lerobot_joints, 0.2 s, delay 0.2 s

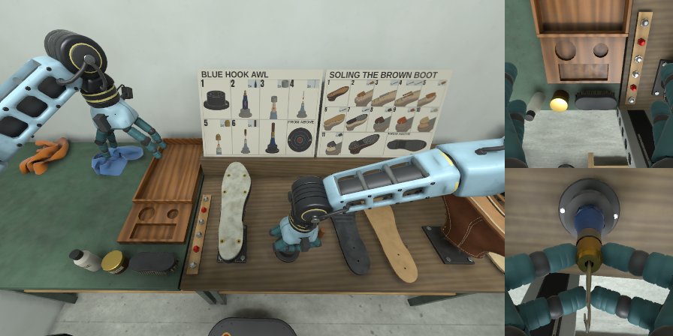R joints 101 36 -121 127 -98 65 -7, 333 -103 95, 0 0 -100, 13 -99 0, 13, tips 19 -14 109, 19 15 109, -19 8 105, -19 -8 105. L joints 78 55 -57 93 -96 113 -56, 497 313 286, 0 0 -100, 0 -100 0, 112, tips 19 66 131, 19 -66 131, -19 -66 131, -19 66 131. Torso joints 727. Base. Camera 133 2 625, 67 1 -74, 2 -100 0
{"right_j1.pos": 101.1, "right_j2.pos": 36.3, "right_j3.pos": -120.9, "right_j4.pos": 127.4, "right_j5.pos": -97.8, "right_j6.pos": 65.4, "right_j7.pos": -7.0, "right_grip.pos": 11, "right_thumb_x.pos": 18.5, "right_thumb_y.pos": -14.0, "right_thumb_z.pos": 108.6, "right_index_x.pos": 18.6, "right_index_y.pos": 14.8, "right_index_z.pos": 108.9, "right_middle_x.pos": -18.6, "right_middle_y.pos": 8.1, "right_middle_z.pos": 105.2, "right_ring_x.pos": -18.6, "right_ring_y.pos": -7.9, "right_ring_z.pos": 105.1, "left_j1.pos": 78.0, "left_j2.pos": 55.2, "left_j3.pos": -57.4, "left_j4.pos": 92.5, "left_j5.pos": -96.3, "left_j6.pos": 112.8, "left_j7.pos": -55.9, "left_grip.pos": 100, "left_thumb_x.pos": 18.6, "left_thumb_y.pos": 66.1, "left_thumb_z.pos": 131.0, "left_index_x.pos": 18.6, "left_index_y.pos": -66.1, "left_index_z.pos": 131.0, "left_middle_x.pos": -18.6, "left_middle_y.pos": -66.1, "left_middle_z.pos": 131.0, "left_ring_x.pos": -18.6, "left_ring_y.pos": 66.2, "left_ring_z.pos": 131.0, "t1.pos": 727.0, "forward.pos": 0.0, "left.pos": 0.0, "turn_left.pos": 0.0}

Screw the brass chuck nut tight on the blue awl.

{"right_j1.pos": 97.6, "right_j2.pos": 33.8, "right_j3.pos": -116.7, "right_j4.pos": 123.9, "right_j5.pos": -97.4, "right_j6.pos": 67.8, "right_j7.pos": 55.6, "right_grip.pos": 0, "right_thumb_x.pos": 18.5, "right_thumb_y.pos": -9.8, "right_thumb_z.pos": 106.2, "right_index_x.pos": 18.6, "right_index_y.pos": 6.7, "right_index_z.pos": 103.8, "right_middle_x.pos": -18.6, "right_middle_y.pos": 8.0, "right_middle_z.pos": 104.8, "right_ring_x.pos": -18.6, "right_ring_y.pos": -7.9, "right_ring_z.pos": 104.9, "left_j1.pos": 78.0, "left_j2.pos": 55.1, "left_j3.pos": -57.4, "left_j4.pos": 92.5, "left_j5.pos": -96.3, "left_j6.pos": 112.8, "left_j7.pos": -55.9, "left_grip.pos": 100, "left_thumb_x.pos": 18.6, "left_thumb_y.pos": 66.1, "left_thumb_z.pos": 131.0, "left_index_x.pos": 18.6, "left_index_y.pos": -66.1, "left_index_z.pos": 131.0, "left_middle_x.pos": -18.6, "left_middle_y.pos": -66.1, "left_middle_z.pos": 131.0, "left_ring_x.pos": -18.6, "left_ring_y.pos": 66.2, "left_ring_z.pos": 131.0, "t1.pos": 726.5, "forward.pos": 0.0, "left.pos": 0.0, "turn_left.pos": 0.0}
